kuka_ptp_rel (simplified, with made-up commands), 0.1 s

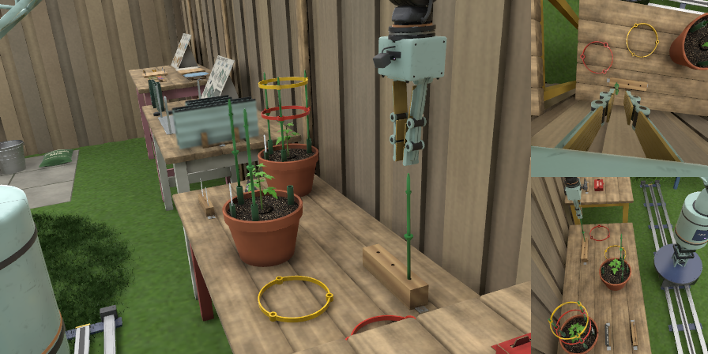R joints 93 49 82 1 50 -3, -17 -896 371, 1 2 -100, 100 -1 1, 24. Torso joints 149. Base. Camera -845 -318 699, 90 -28 -35, -32 -94 -8

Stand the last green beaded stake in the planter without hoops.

PTP_REL {A1 0.01, A2 0.15, A3 -0.21, A4 -0.05, A5 0.12, A6 0.03}
